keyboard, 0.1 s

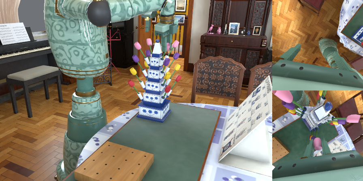R 139 174 1040, 8 96 26, 67 -25 70, 24. L 81 146 1627, 0 100 0, -14 0 -99, 110. Base. Camera 568, 0 34 94, 100 -1 0

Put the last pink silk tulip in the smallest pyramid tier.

R> x4
